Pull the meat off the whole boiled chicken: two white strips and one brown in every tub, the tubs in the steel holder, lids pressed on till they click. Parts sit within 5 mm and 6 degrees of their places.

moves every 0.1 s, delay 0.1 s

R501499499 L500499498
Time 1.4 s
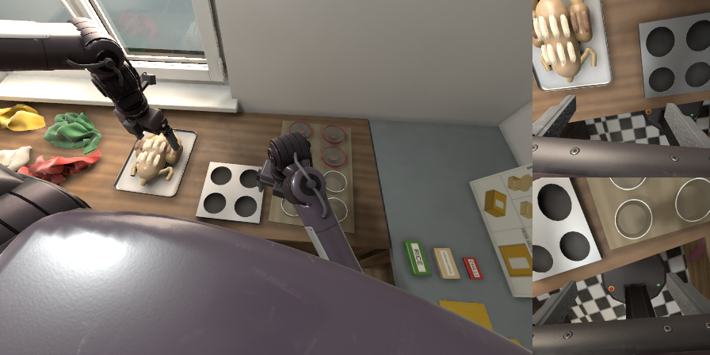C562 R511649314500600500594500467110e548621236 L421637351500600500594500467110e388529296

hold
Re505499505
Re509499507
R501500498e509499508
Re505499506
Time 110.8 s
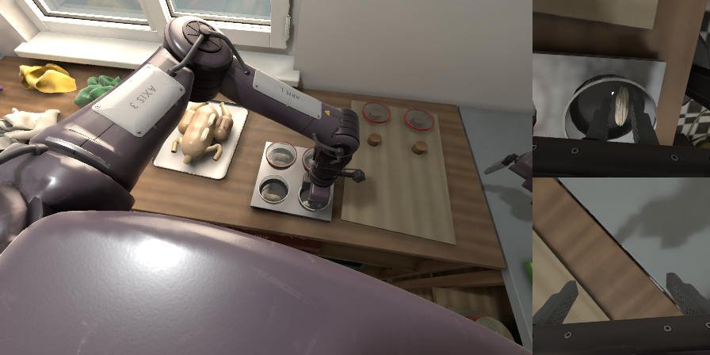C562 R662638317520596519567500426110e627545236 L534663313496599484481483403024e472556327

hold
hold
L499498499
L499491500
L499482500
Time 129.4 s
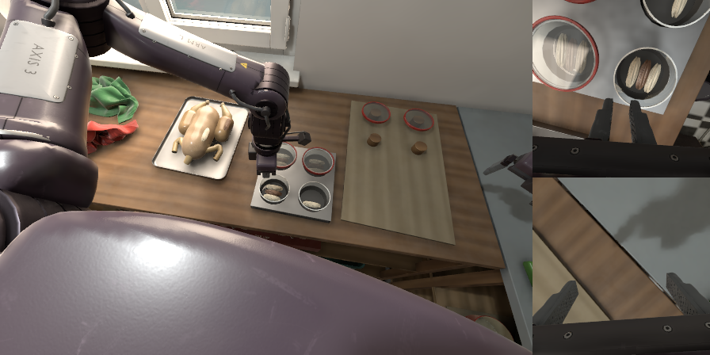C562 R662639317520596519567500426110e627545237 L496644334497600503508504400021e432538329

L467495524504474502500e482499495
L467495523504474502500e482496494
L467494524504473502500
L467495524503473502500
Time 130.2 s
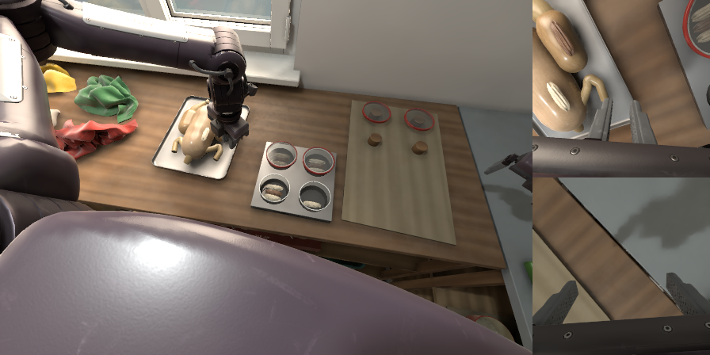C563 R662638317520596519567500426110e627545236 L470640354487599507574514434021e418538324

L468495523503474502500
L471498520503476502500
L475503516503479502500
L482508511502488501500
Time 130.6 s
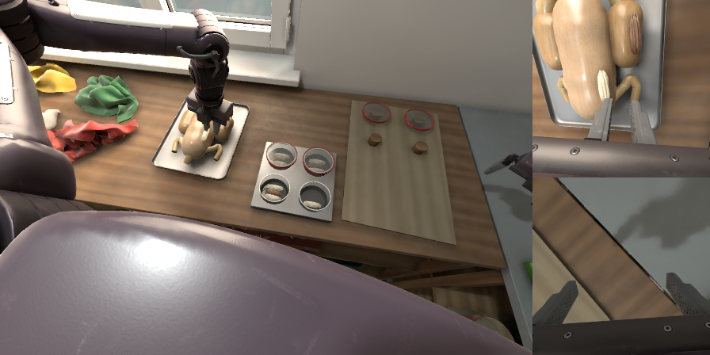C563 R662638317520596519567500426110e627545236 L455638364481598505594520471021e414539323

L489511506501496500500
L495508501
hold
hold
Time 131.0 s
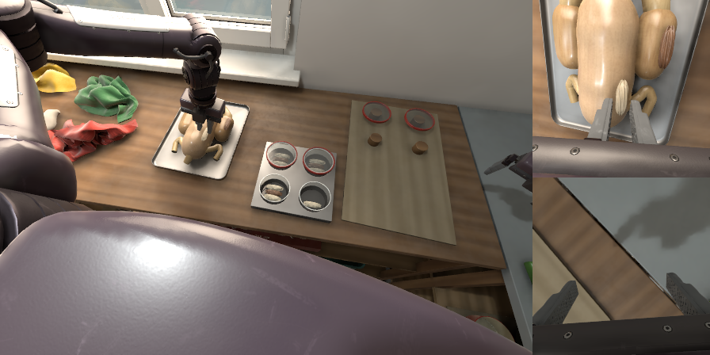C563 R662638316520596519567500426110e627545236 L451642367480598505596521479021e414540322

L499499499
hold
L499503500
L498507501
L497511501500499500500
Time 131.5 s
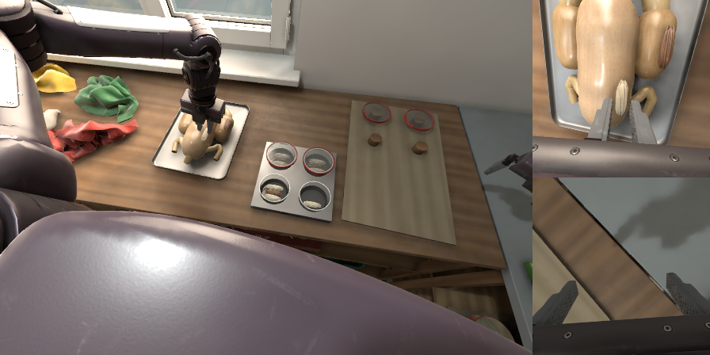C563 R662638317520596519567500426110e627545236 L451643367480598505595521479021e414541323

L497512500
L498510500
L498506499
L498503499500500500488
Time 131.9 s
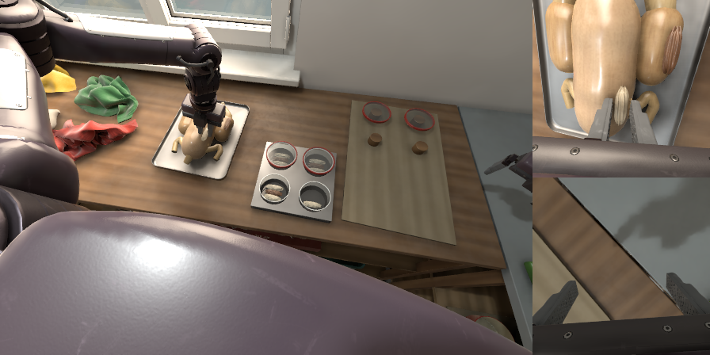C563 R662638316520596519567500426110e627545236 L450647368480598505596521480021e415543323

L499502499
hold
hold
hold
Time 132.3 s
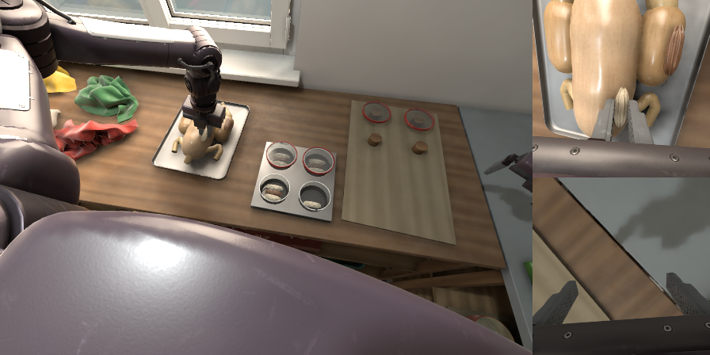C562 R662638317520596519567500426110e627545236 L450648368479598505596521480015e415543324

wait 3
L499499499
L499496499
L499489499
L499481499e500490499
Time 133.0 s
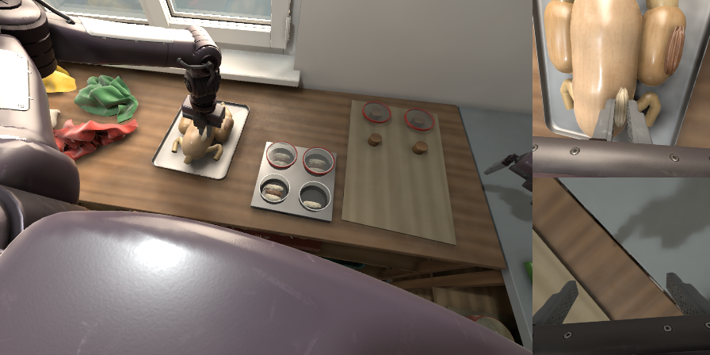C563 R662638317520596519567500426110e627545236 L450648368480598505596521479014e414543323

L506476495500504500500
L517476488500510500500
L531484481500516500500
L542495474500522500500
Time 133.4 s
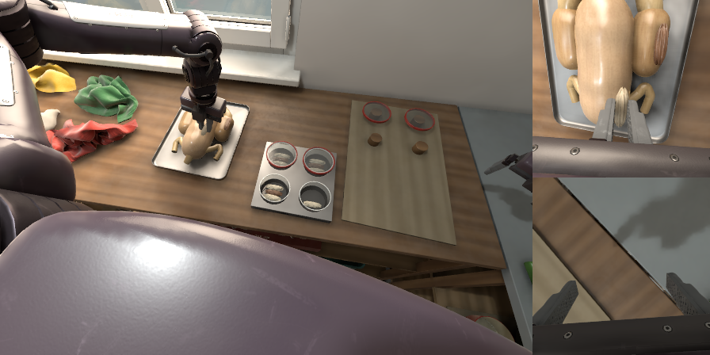C563 R662638317520596519567500426110e627545236 L455638364481598507593521470014e414538323

L549503470499526500500e526496511
L551505469499527500500e531497512
L551504469499527499500e532498511
L550505469499527499500e534500510
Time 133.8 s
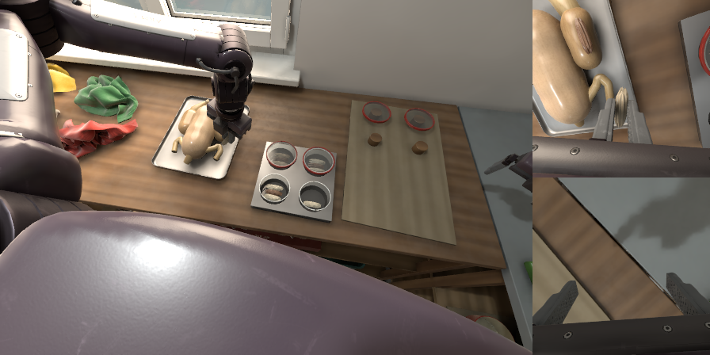C563 R662638317520596519567500426110e627545236 L477639352484598513574520436014e426536327

L549505470500527499500e539502509
L550505469499527499500e541502507
L550505468499527500500
L550505468499527500500
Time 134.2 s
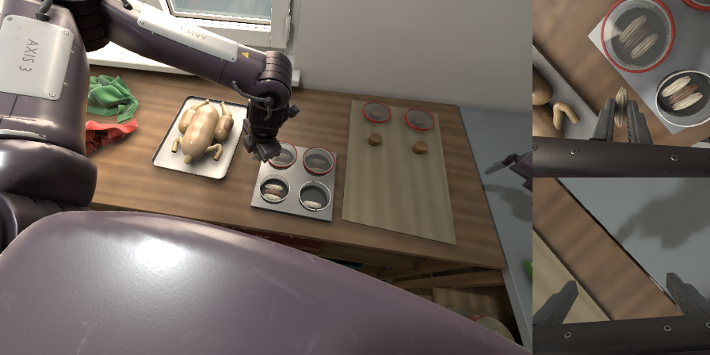C562 R662638317520596519567500426110e627545236 L499641339491598517542519412014e444537330

L551504469499527499500
L550504469499526499500e544504497
L547505470500526499500e543502494
L544507472500526499500e540505492
